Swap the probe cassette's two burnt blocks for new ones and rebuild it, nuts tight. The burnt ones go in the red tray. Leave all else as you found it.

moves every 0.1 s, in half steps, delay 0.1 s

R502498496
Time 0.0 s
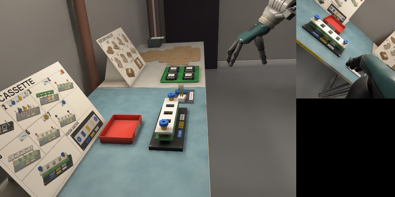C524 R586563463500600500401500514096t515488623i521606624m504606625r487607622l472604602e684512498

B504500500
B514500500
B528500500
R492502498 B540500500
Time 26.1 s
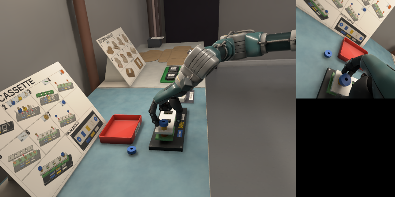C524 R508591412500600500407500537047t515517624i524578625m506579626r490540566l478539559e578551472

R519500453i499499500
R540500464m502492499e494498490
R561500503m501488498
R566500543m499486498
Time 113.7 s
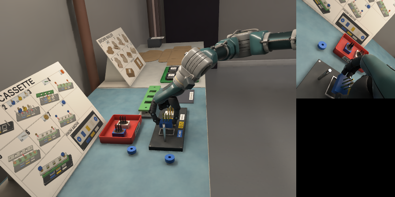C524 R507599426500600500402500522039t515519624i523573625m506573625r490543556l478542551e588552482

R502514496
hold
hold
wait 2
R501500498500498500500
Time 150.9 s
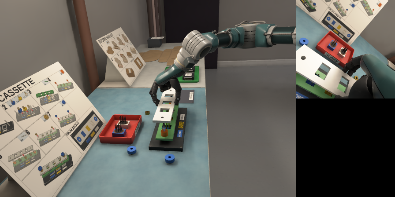C524 R509588441499600500402499522050t516514624i524579625m507579625r490542556l478542551e597546491

hold
hold
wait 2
R503500499499500497500
R502504501499498497500
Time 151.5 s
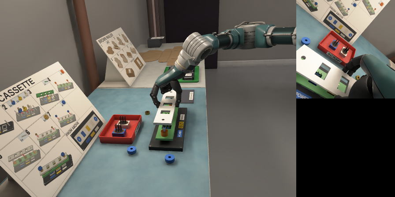C524 R510588440500600500402500521050t516514624i524579625m507579625r490542556l478542551e596546491

R500508500
R501510498
R504510497
R504510497
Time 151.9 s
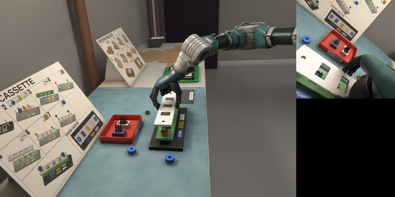C524 R510591441501600500402501521050t516514624i524579625m507579625r490542556l478542551e597547491

R503510499t501527494
R501510498
R501510498
R502510496
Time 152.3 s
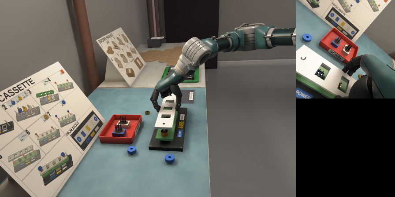C524 R510593441501600500402501521050t515514624i524579625m507580625r490542556l478542551e597548491

R502510496
R502510496
R501510498
R503510499
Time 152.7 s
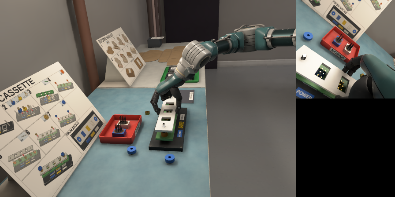C524 R510596440501600500402501521050t515514624i524579625m507579625r490542556l478542551e597549490

R503506499
R504502497
hold
R502498496
hold
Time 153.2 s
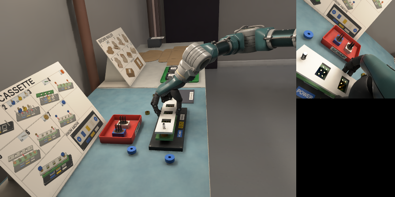C524 R510597441501600500402501521050t515514624i524579625m507580625r490542556l478542551e597550490

Rt501515498i500492499m499493499
Rt500501500i500499500m500499500
R503496499t500499500i500501500m500501500
Rt500499500i500502500m500502500
Rt500499500i500502500m500502500
Rt500498500i500502500m500502500
Rt500492500i500507500m500507500r500498502l500499501
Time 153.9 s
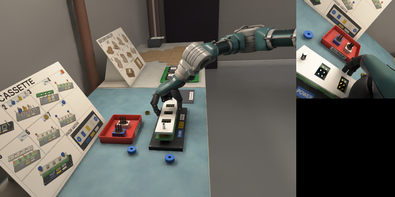C524 R510597441501600500402501521056t515511624i524582625m506582625r490542556l478542551e597550491

Rt500493500m500506500r500498506l500499503
Rt500496500l500499503
R502500496l501499506
Rr500500502
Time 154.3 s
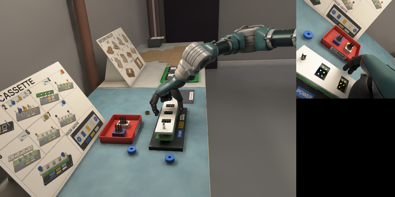C524 R510597441501600500402501521069t515505624i524588625m506588625r490540562l478540554e597550491

Rr500500502l501499504
R503500499t500501500r500500502
Rr500500502
Rr500500502
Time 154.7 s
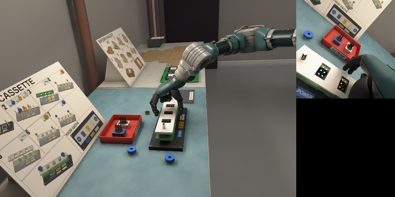C524 R510597441501600500402501521068t515505624i524589625m506588625r490540564l479539559e597550490

R501490498
R501478498
R501464498
R500454500
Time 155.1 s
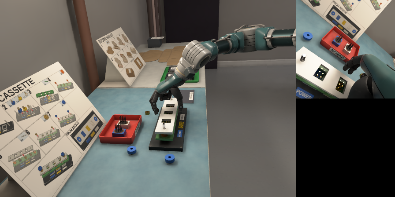C524 R510594441501600500402501521068t515505624i524589625m506588625r490540566l479539559e597549491

R486456520e497476501
R468466547t500502500i499497500m500498500
R453482568t500508500i499492500m500492500
R446496578t500512500i500488500m500488500
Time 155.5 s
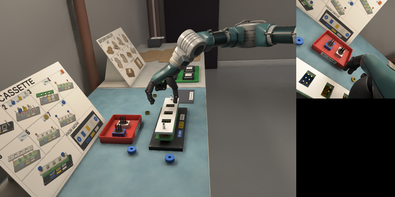C524 R505587447501600500402501521065t515506624i524587625m506587625r490540566l479539559e597545491

R444508582t500511500i500488500m500488500
R448520579t500510500i500488500m500488500
R456542567501500503500t500509500i500495500m500495500
R465562554t500503500i500495500m500495500
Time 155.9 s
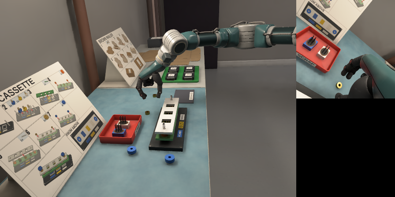C524 R494589464501600499402501521036t515520625i524571625m506571625r490540566l479539559e596546490

R478570531t500503500
R491564513t500504499i500497499m500497499e495520493
R499546502t500501500i500499500m500499500
R502526501t500501500
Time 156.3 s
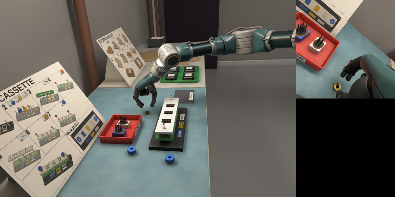C524 R490603471501600500402501520027t515525624i524567625m506568625r490540566l479539559e594551488

R504512497
hold
hold
hold
R501510498
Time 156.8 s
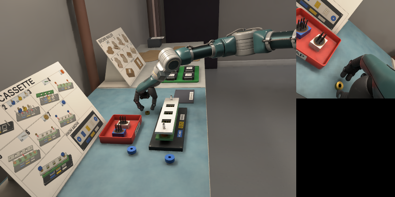C524 R490606471500600500402500521028t515525624i524568625m506568625r490540566l479539559e594552488

R501518498
R501522498
R500518500t500503500i500497500m500497500
R501512498t500505500i500495500m500495500
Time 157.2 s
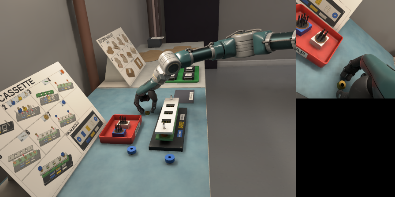C524 R489609471500600500402500521027t515525624i524568625m506568625r490540566l479539559e594553488

Ri500495500m500495500
R504502497t499504500i500495500m500495500
Rt499504500i500494500m500495500
Rt500504500i500494500m500495500
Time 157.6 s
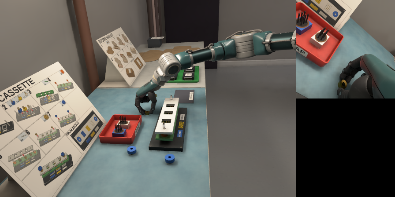C524 R489610471500600500402500521017t515530624i524563626m506562626r490540566l479539559e594554487

Rt500499500i500493500m500499500
Ri500493499m500500499
Rt500506498i499497498m500497498
Rt501513497i499497498m500494498r500500498l500500498
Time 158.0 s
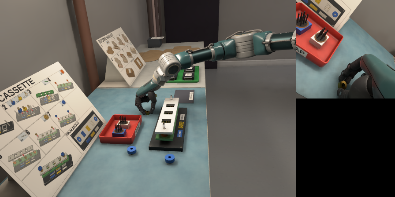C524 R489610471500600500402500521014t515529625i524557626m506560625r490540566l479539559e594554487

R504502497t502516496i499497498m500493498r500500497
Rt502514496i499496499r500500497l501500497
Rr500500497
R502498496r500500497l501501498
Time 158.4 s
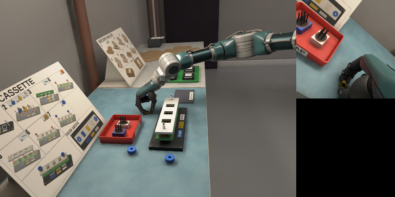C524 R489610471500600500402500521011t516532624i524557625m507560625r490540563l479539557e594554487

R502480496m499493497r500500497l500500498
R502456496
R503426495t500508498i499496499m499494498r500501497l500500498
R506410487t499508498l500501498
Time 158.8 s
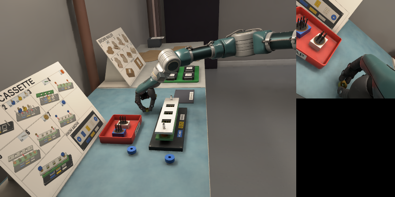C524 R489605471500600500402500521011t516532624i524558626m506560626r490540560l479539554e594553488

R511406465e495462502
R518416440r500501499l500501499
R525440412
R529470396t500510497m500494497r499501499l500501499
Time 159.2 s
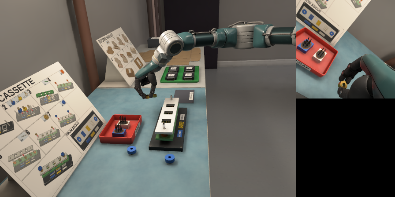C524 R492587462500600500402500521012t515532624i523557626m506560626r490541557l478541552e594546489

R531488388t500512497r499501499l500501499
R532496386i499495498m500493497e470500474
R532498386r500501499e468498471
R532500386t500512496e467500468
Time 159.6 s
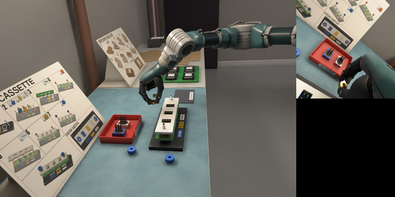C524 R498585440500600500402500521011t515532625i523557626m506560626r490542556l478542551e589545485

R531502392i500496498e463502462
R528506402e464504460
R522512424
R517518448t500508498i499498499m500494497
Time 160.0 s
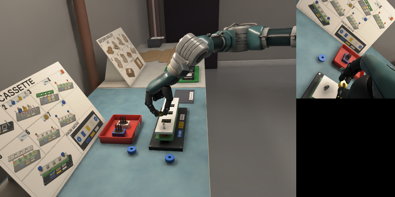C524 R503586418500600500402500521011t515532624i524557625m506560626r490543556l478542551e582545478

R508514475t500509498
R504506491t500508498
Rt500509498
hold
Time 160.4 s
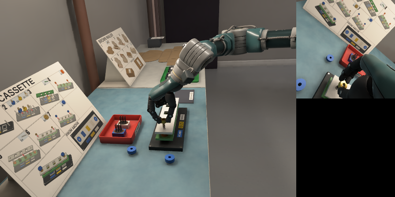C524 R504588414500600500402500521012t515532624i524557625m507560625r490543556l478542551e580547475

hold
R502500496504500500500
R502502496510500503500
R503504495510500503500
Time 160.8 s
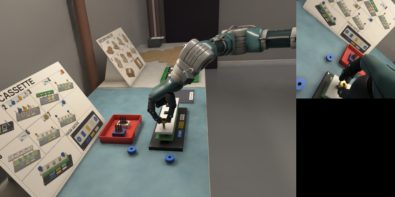C524 R504588414500600502402500521012t515532625i524557625m507560625r490543556l478542551e579546475

R503508495506500501500
R502510496
R501512498
R501510498
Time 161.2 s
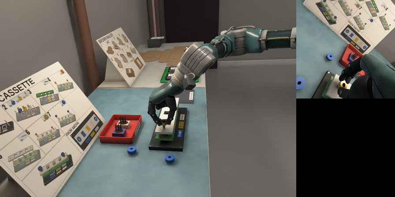C524 R504590413500600506402499521012t515532625i524557625m507560625r490543556l478542551e578547473

R503510499
R503510499
R503512499
R502512496t501509497i500499500
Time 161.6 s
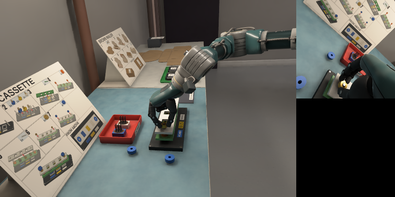C524 R504593414500600506402498521012t515532625i524557625m507560625r490543556l478542551e579548473

R502510496
hold
hold
Rt500506499m499495498
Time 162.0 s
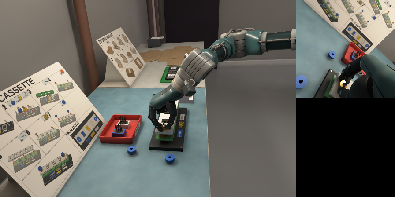C524 R504594413500600505402498521012t516532624i524558625m507560625r490543556l478542551e579549473

Rt500502500i500499500m500498500
Rt500499500i500501500m500501500
Rt500498500i500502500m500501500
Rt500498500i500503500m500502500
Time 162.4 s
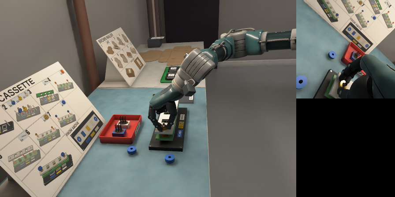C524 R504594413500600505402498521014t516531624i524559626m507561626r490543556l478542551e579549473

Rt500497500i500503500m500502500
Rt500493500i500508500m500507499r500499502l500499501
R501492498t500492500i500508500r500500504l501498503
R503480499t500492500i500507500r500499504l501497504
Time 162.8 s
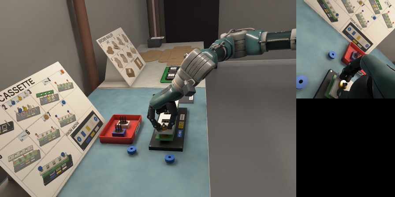C524 R504594413500600505402499521024t515527624i524565625m507566625r490542557l478541552e579549473

R501462498t500498500i500502500m500501500r500498506l501499505
R501448498t500502500e497472501
R499448515r500499504l500500503e505470512
R499466553e523480531
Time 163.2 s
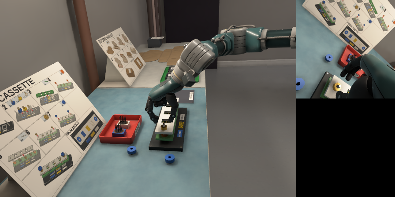C524 R504586414499600505402498521030t516523624i524569625m507569625r490540564l479539557e578546473

R497490588498500499500r500500502l500500502
R494504606t499501500
R494508613
R494510613498500499500
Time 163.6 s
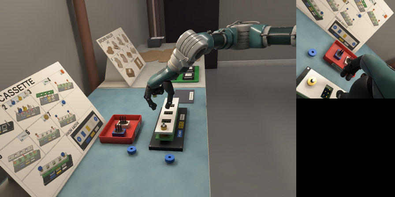C524 R503584433500600505402499521028t515525624i524568625m507569625r490540566l478539559e586544482

R494510613e554500544
R494512613e550498538
R494510613499500502500e547502532
R494510613497500501500e540504527
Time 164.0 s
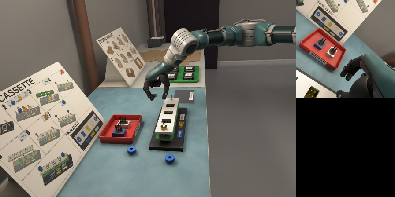C524 R502587457500600503402500520028t515525624i524568625m507569625r490540566l478539560e597544491

R493510615e536504522
R494510613e530504517
R494508613e519500512
R494508613497500501500
